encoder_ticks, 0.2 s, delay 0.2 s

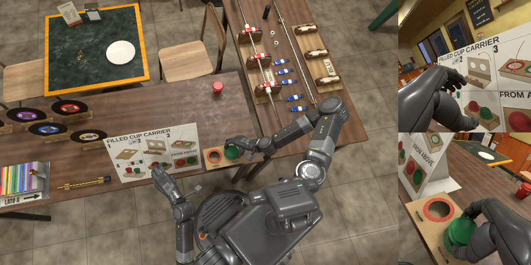R joints 74 71 -123 136 -3 -42 113, 307 -182 70, 2 37 -93, 100 7 5, 54, tips 16 13 124, 23 81 125, 6 81 125, -10 43 56, -22 42 51. L joints -7 26 -23 136 -18 -53 55, 413 147 170, 59 -24 -77, -80 -17 -57, 66, tips 14 -6 124, 21 -87 125, 4 -87 125, -12 -88 122, -27 -90 109. Torso joints 373. Base. Camera 119 198 1357, 27 -23 -93, -63 -78 1
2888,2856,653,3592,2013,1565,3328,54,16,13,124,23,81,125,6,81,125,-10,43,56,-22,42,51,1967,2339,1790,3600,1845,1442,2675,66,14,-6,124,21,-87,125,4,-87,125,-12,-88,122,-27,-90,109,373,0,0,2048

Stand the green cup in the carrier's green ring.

2870,2849,656,3580,1994,1568,3340,57,16,10,124,23,84,125,6,82,125,-11,43,55,-21,41,51,1967,2339,1790,3600,1845,1442,2675,67,15,-6,124,21,-88,125,4,-87,125,-12,-88,122,-27,-90,109,373,0,0,2048
